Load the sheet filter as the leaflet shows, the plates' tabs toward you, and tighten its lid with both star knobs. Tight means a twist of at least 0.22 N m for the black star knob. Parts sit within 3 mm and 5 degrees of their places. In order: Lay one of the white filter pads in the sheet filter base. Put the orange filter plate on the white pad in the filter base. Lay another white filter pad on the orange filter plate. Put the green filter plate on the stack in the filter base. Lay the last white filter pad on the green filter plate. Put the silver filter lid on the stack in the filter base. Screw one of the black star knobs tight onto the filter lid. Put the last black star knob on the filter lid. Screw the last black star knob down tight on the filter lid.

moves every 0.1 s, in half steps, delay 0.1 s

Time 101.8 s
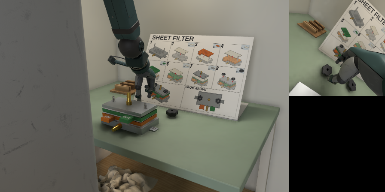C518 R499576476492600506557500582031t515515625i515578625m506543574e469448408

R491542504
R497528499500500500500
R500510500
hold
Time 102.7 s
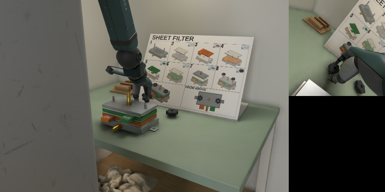C518 R497584477493600505555500584025t515519625i515575625m506543574e469455410

Rt500502500i500498500
Rt501508498i501492498m500500498
Rt501514497i502487497m500500497
Rt501516496i502485496m500500497
R500490500i501485497m500500497
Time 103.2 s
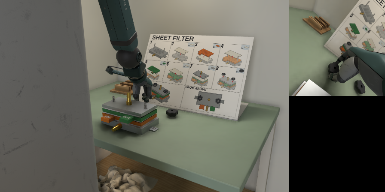C518 R497584477493600505555500584021t516521624i516572625m506543573e469455410

R500474500t501516497m500500497
R493450497500498500500m500500497
R481426489t500510498i501489498m500500497
R461412473500496500500t500508498i501491498m500500497
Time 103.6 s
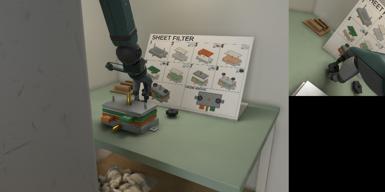C518 R497579477493600505554500584021t515522624i515572625m506543569e468450409

R439410451500494500500t500507499i501492499m500500497
R422428436498492501500t500509498i501491498m500500497
R413450425498490501500t501511498i502490498m500500497
R424476430498490501500t501513498i502488498m500501498
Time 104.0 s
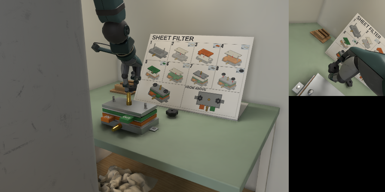C518 R486562469493600505551499586022t515521624i515572625m506543565e463430405

R444496448t501514497i502487497
R467504471498496501500t501516497i502485497m500501499
Rt500510498i501489498m500501499
R494502499t500506499i500494499
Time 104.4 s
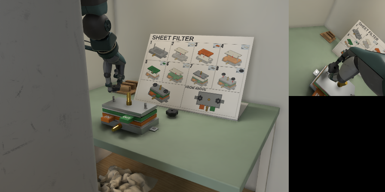C518 R474559457493600504547500588021t515522624i516572625m506544563e458423403

hold
Rm500500501
hold
hold
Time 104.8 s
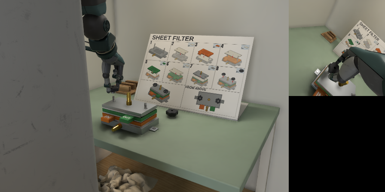C518 R474559457493600504546500589022t515521624i515573625m506545563e458423404

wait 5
R499502498
R499508498499498498500
R500512500
R500512500499498498500
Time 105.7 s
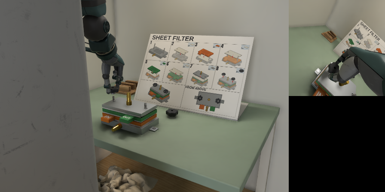C518 R473560457493600503546500589022t515521624i515573625m506545563e458424404

R500510500
R500510500
R500512500
R500512500
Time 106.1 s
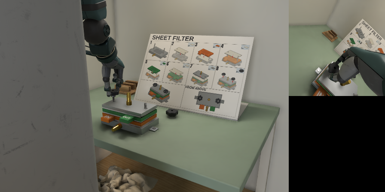C518 R474563457493600503545500589022t515521624i515573625m506545563e458426405

R500512500
R500512500
R500512500
R500508500
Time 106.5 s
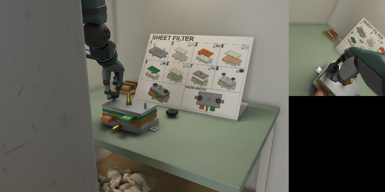C518 R474565457493600503545500589022t515521624i515573625m506545563e459428406

hold
Rt500507499i501493499
hold
Rt500506499i501494499
Rt500503500i500497500
Rt500499500i500501500
R497500499497492495500t500497500i500503500
R497502502494480487500t500497500i500503500
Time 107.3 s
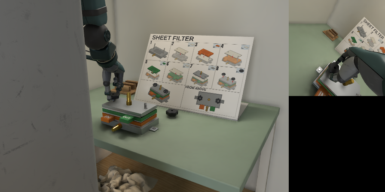C518 R474566457493600503545500589023t515521624i515573625m506545563e459429406

R486502523497476488500
R476502551498482494500t500498500m500500502
R465500520499490498500m500499504
R463498457m500499504
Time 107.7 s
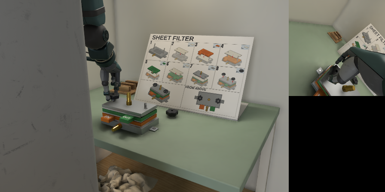C518 R471566461500600500533500594032t514513625i515576625m506545564e456430408

R501498425502506499500t500504500m500499503
R557498437502518499500m500499504
R581502492498518501500m500500504
R573502546i498483500
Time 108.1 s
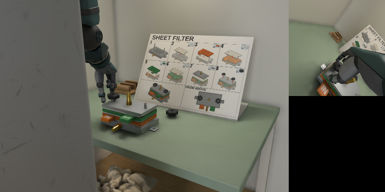C518 R471566453501600501535499594035t515517625i517591626m506544569e458428406

R515498574500496500500i500489500
R445500562502484499500i500498500m500500502
R417500509502484499500t504502500i500501500
R434498450t515512501
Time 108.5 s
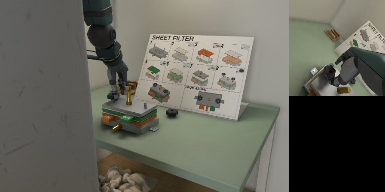C518 R475566462500600499535501594037t502507623i515574626m506544572e458431407

R494500425500506500500t510512500
R558500436500518500500t502503500i500501500m500500501
R582502490498518501500t499500500
R572502544498510501500i498485499
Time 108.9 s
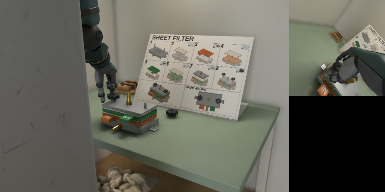C518 R471566453501600501535499594033t518519624i518590626m506544573e458428406

R513500575500496500500i499490499
R446500564500484500500i500498500
R420500509502484499500
R434498450t513513501i500502500
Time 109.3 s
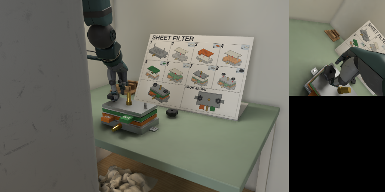C518 R475567462500600499535501594038t503506623i515575625m506544574e458431407

R493500423500506500500t508513500i500501500
R558500436500518500500t502503500
R582502490498518501500t499500500
R570502545i497484500
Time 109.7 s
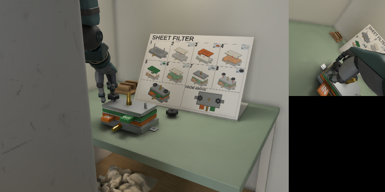C518 R471566453501600501536499593033t517519624i517590626m506544574e458428406

R510498574500496500500
R444500565500484500500i500498500
R420500509502484499500i500501500
R434500450502490499500t515512501
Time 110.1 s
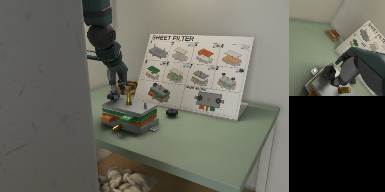C518 R475567462500600499535501594038t502506623i515575626m506544574e458431407

R493502423500504500500t509513500i500501500
R558500436501518502500t502503500
R582500490501518502500t499500500
R570502545498510501500i499485499
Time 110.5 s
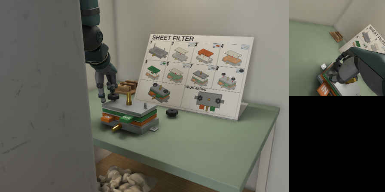C518 R471567453500600501535499593033t517519624i517590626m506544574e458428406

R512498573500496500500i500491499
R446500564500484500500i500498500
R422500508500484500500i500501500
R431498449502492499500t514513501
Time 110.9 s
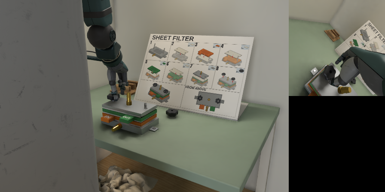C518 R475567462500600499535501594038t503506623i515575625m506544574e458431407

R491500424500506500500t509513500i500501500
R557500437500516500500t502503500
R583502491500518500500t499500500
R572502544i498485500
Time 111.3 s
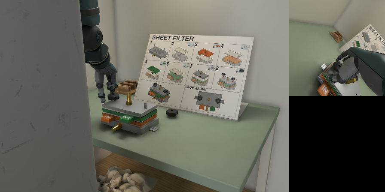C518 R471567453500600500535499594033t517519624i518590625m506544574e458428406

R512498573500496500500i499491500
R446500564499484498500i500498500
R420500509500484500500i500501500
R433498448t515512502
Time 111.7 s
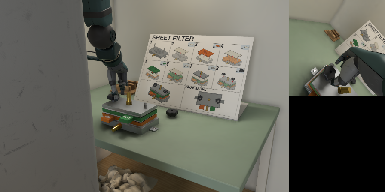C518 R475567462500600499535501594038t502507623i515575625m506544574e458431407

R493502423500506500500t510514500
R557500437500516500500t502504500
R583502491500518500500t499500500
R570502545i497484499
